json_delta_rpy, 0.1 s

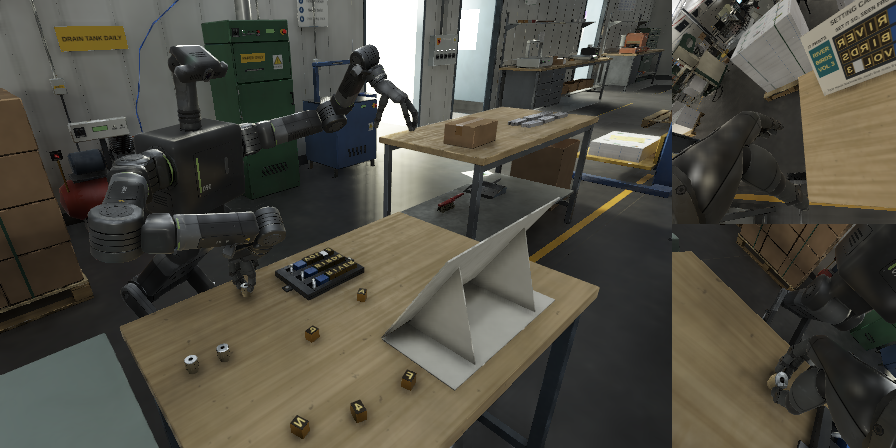R 339 -199 32, 0 0 -100, -98 21 0, 18, tips 15 29 124, 24 62 125, 6 63 125, -10 40 62, -21 40 55. L 540 339 356, 0 0 -100, -100 1 0, 96, tips 15 12 123, 21 -106 124, 4 -106 125, -13 -107 122, -28 -104 102. Base. Camera 980 -852 612, -44 79 -42, 88 47 -4

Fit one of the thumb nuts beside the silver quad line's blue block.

{"right": {"position": {"x": 0.3, "y": 1.2, "z": 7.3}, "grip": 0.03, "ring": {"ring_x": 0.0, "ring_y": 0.0, "ring_z": -1.2}, "little": {"little_x": -0.4, "little_y": -0.2, "little_z": -1.6}}}
